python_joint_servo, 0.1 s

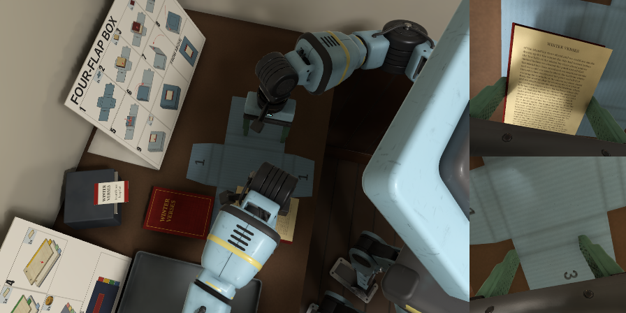R joints 99 25 -72 89 80 -93 -52, 527 -80 47, -8 16 -98, 92 40 -1, 83. L joints 107 31 -86 117 81 -92 108, 415 94 56, -1 -1 -100, 38 -92 1, 103. Torso joints 381. Base. Camera 361 326 943, 20 -32 -93, -82 -58 3
right.servo_j([1.728, 0.433, -1.255, 1.561, 1.400, -1.619, -0.914])
right.gripper.move(0.083)
left.servo_j([1.871, 0.545, -1.497, 2.047, 1.409, -1.613, 1.886])
left.gripper.move(0.103)
torso.move(0.381)
base.move(0.000, 0.000, 0.000)

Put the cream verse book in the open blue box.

right.servo_j([1.742, 0.563, -1.258, 1.719, 1.460, -1.651, -0.890])
right.gripper.move(0.043)
left.servo_j([1.882, 0.415, -1.492, 1.862, 1.399, -1.611, 1.857])
left.gripper.move(0.095)
torso.move(0.380)
